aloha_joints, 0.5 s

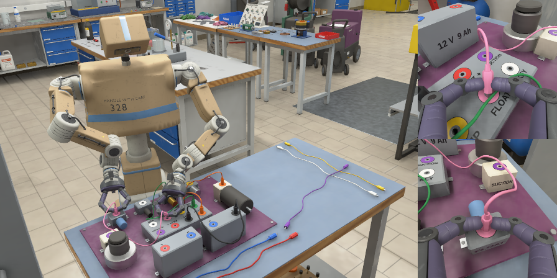R joints 84 4 -126 100 -73 -73 -71, 490 -142 49, 87 -2 -49, -1 -100 1, 7, tips 0 -13 129, 0 11 130. L joints 46 17 -71 76 3 -27 143, 590 32 55, 79 -47 -40, -51 -86 0, 6, tips 0 12 129, 0 -10 130. Torso joints 494. Base. Camera 1706 -95 906, -87 23 -44, 28 96 -4
[0.797, 0.303, -1.237, 1.326, 0.045, -0.476, 2.501, 0.04, 0.000, 0.012, 0.129, 0.000, -0.010, 0.130, 1.459, 0.069, -2.192, 1.751, -1.280, -1.280, -1.237, 0.06, 0.000, -0.013, 0.129, 0.000, 0.011, 0.130, 0.494, 0.000, 0.000, 0.000]

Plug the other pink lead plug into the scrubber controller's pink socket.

[0.796, 0.307, -1.233, 1.337, 0.041, -0.484, 2.500, 0.00, 0.000, -0.010, 0.112, 0.000, 0.025, 0.098, 1.441, 0.088, -2.169, 1.753, -1.266, -1.293, -1.280, 0.00, 0.000, 0.010, 0.112, 0.000, -0.023, 0.100, 0.493, 0.000, 0.000, 0.000]
